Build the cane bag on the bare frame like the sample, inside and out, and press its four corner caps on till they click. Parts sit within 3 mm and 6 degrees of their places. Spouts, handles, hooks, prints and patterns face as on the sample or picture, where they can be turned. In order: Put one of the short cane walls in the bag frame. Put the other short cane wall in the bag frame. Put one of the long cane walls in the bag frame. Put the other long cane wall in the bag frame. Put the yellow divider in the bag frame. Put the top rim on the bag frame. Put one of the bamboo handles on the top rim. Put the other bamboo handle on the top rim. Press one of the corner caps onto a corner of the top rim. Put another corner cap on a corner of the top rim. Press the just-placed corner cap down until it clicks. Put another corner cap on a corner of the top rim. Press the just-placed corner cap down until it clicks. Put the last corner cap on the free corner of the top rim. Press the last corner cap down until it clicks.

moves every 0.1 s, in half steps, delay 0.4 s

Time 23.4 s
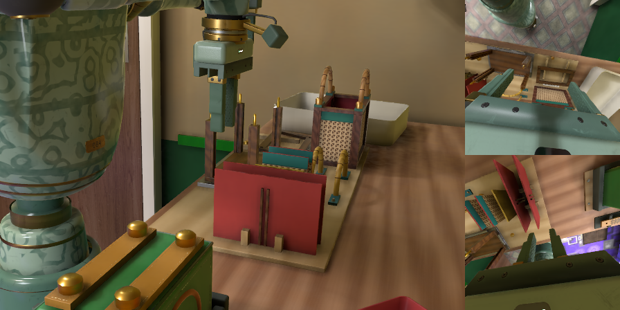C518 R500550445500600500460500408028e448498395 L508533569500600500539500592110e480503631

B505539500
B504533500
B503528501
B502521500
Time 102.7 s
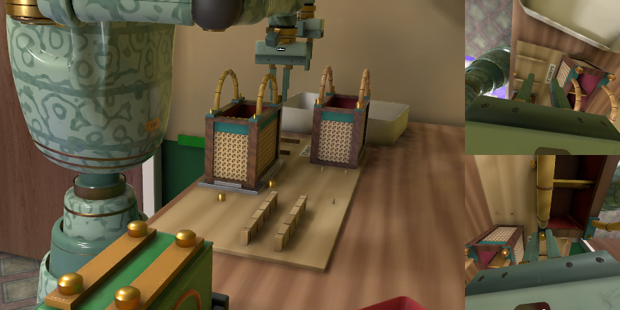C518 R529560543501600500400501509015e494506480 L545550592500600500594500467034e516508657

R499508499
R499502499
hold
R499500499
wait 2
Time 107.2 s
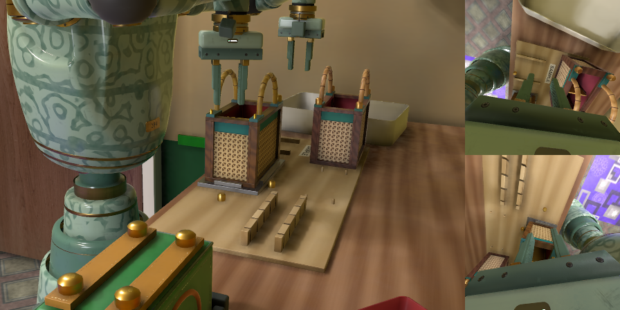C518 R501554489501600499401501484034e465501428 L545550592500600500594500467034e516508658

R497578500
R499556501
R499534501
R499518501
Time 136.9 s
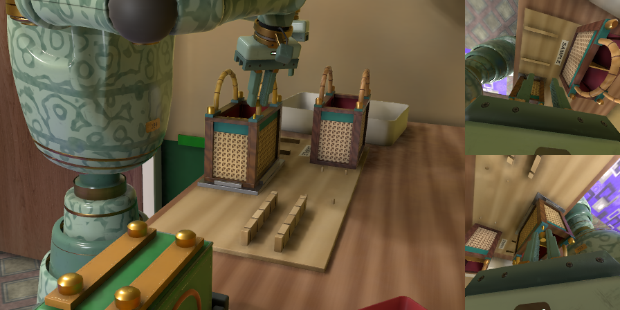C518 R514553499487595527409500458015e471507433 L532551570500600500594500467034e529514641

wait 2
R499504499500500497500
R499508499
R499510499
R500510500
R499510504
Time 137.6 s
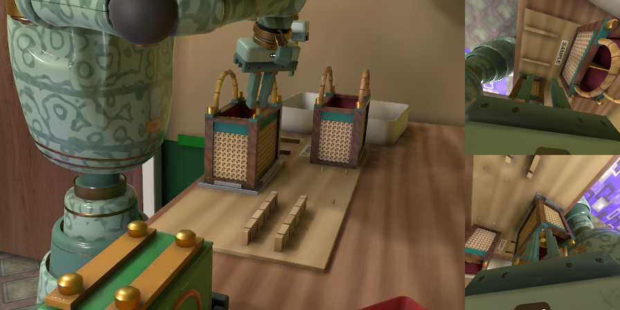C518 R514554499487595527409500457015e471508433 L532551570500600500594500467034e529514641

R497510506
R497508503
R499508499500500500510
R499508499500500500507
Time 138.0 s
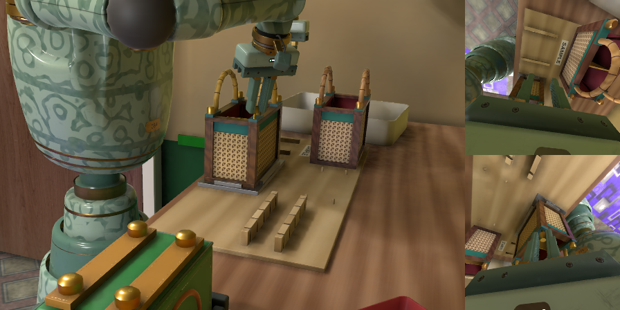C518 R514556499488595527409501458015e470509432 L532551570500600500594500467034e529514641

R499504501
hold
R500498500497500500500
R500496500492500497500
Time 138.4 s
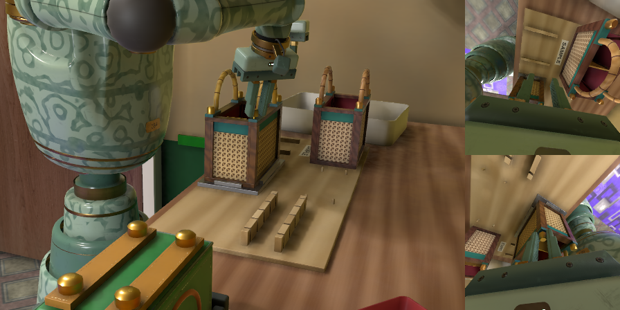C518 R514558499488596527409501457025e470510432 L532551570500600500594500467034e529514641

R499494501485500493500
R497492503473500487500
R496488504468500484500
R497488503470500487500
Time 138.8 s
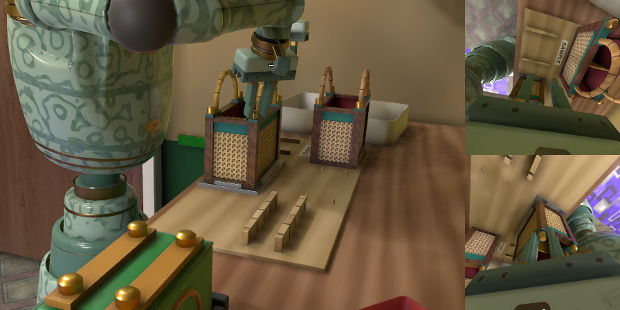C518 R514558499489596525409501457022e470510433 L532551570500600500594500467034e529514641

R499490501479500490478
R500494500489500494500
hold
hold
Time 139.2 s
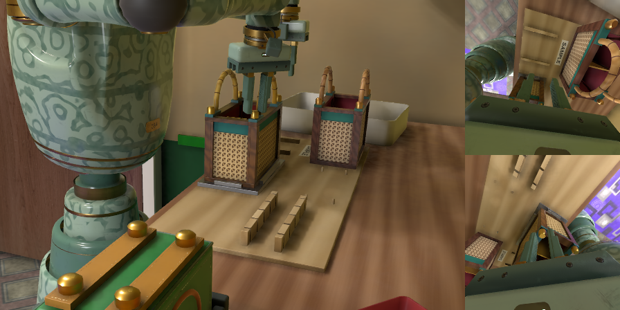C518 R514556500498600506410501457022e474504436 L532551571500600500594500467034e529514641

R499500501
R499506501
R499512501
R500516500
R499522499
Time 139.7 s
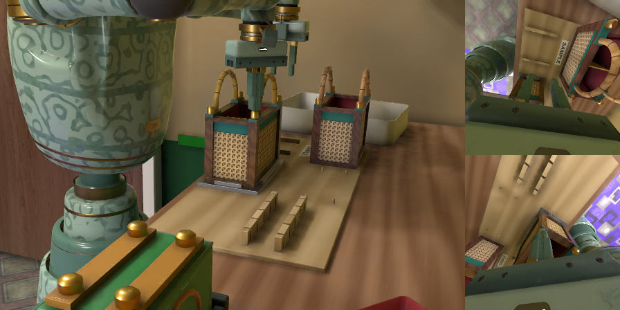C518 R514556500502600499410501457000e476500438 L532551570500600500594500467034e529514641

R499528499
R499534499
hold
hold
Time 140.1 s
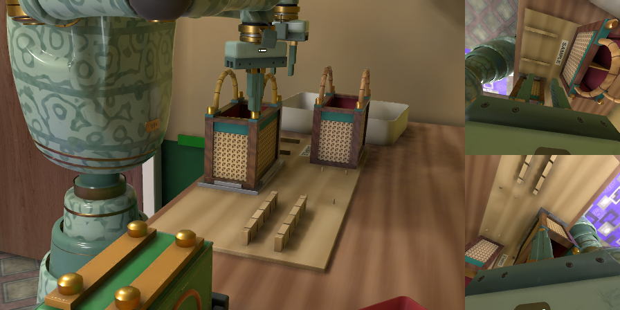C518 R514556500502600499409501458000e476501438 L532550570500600500594500467034e529514641

hold
R500522500
R500512500
R500502500
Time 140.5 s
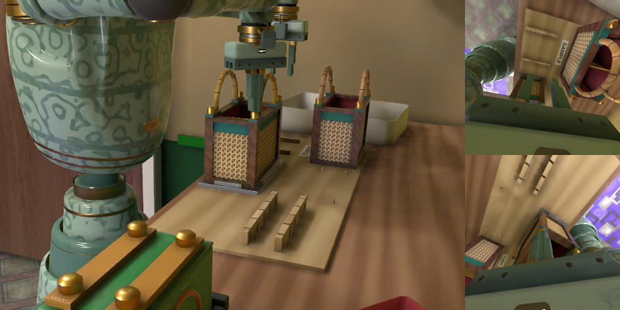C518 R514556500503600499410502457000e476501438 L532550571500600500594500467034e529514641

R500494500501500501522
R500492500
hold
hold
hold
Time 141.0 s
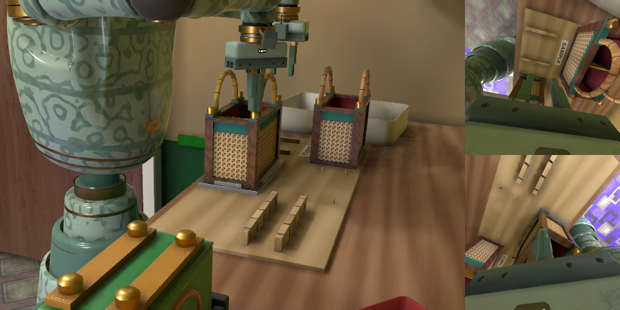C518 R514556500502600498410501457000e476501439 L532551570500600500594500467034e529514641

R499504499507500504500
R499508499515500507500
R500512497527500510500
R500514497534500515500
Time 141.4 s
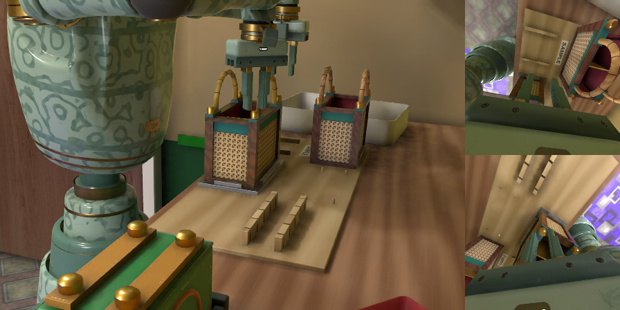C518 R514555500501600499409501457022e476500438 L532550570500600500594500467034e529514641

R500512497530500513500
R501508499521500510478
R499504501511500506500
hold
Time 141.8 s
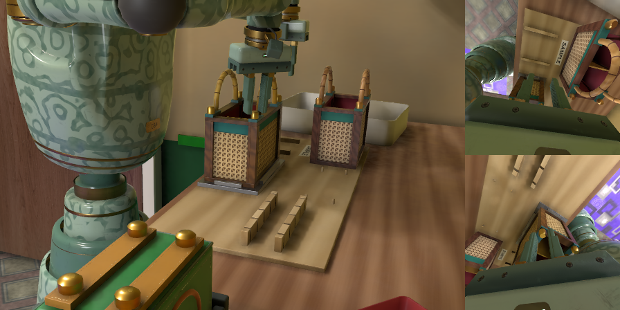C518 R514557500495599514409501458022e473505435 L532550570500600500594500467034e529514641

hold
hold
hold
R499500501500500500509
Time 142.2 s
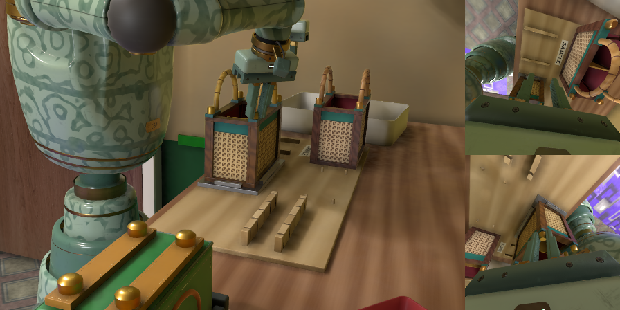C518 R514559499488596527409501458015e470511433 L532550570500600500594500467034e529514641

hold
R499498501500500500509
R499498501500500500509
R499496501500500500509
